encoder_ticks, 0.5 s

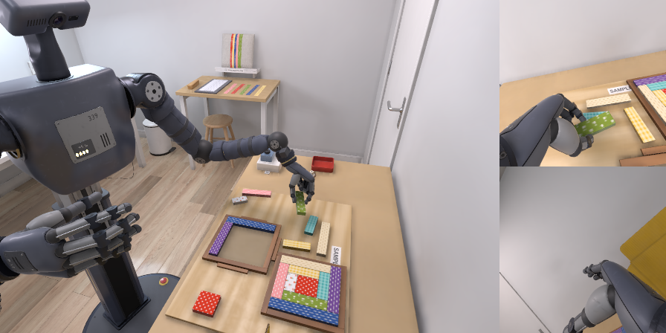R joints 17 24 11 124 -95 52 -131, 494 -166 482, 10 99 5, 96 -11 26, 96, tips 15 -12 123, 21 106 124, 4 106 125, -13 107 122, -28 104 102. L joints 7 29 19 93 37 -72 24, 531 444 98, 12 -39 -91, -86 -50 10, 14, tips 16 -26 125, 16 -66 125, 6 -45 63, -10 -43 56, -22 -42 51. Torso joints 778. Base. Camera 860 -313 751, -50 69 -53, 82 57 -3
2239,2321,2179,3462,972,2643,561,96,15,-12,123,21,106,124,4,106,125,-13,107,122,-28,104,102,2128,2380,2262,3111,2469,1225,2320,14,16,-26,125,16,-66,125,6,-45,63,-10,-43,56,-22,-42,51,778,0,0,2048

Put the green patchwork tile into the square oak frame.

2239,2321,2179,3463,972,2643,561,96,15,-12,123,21,106,124,4,106,125,-13,107,122,-28,104,102,2128,2429,2227,3090,2645,1167,2124,0,17,-36,122,17,-57,123,6,-45,62,-10,-44,55,-21,-41,52,778,0,0,2048
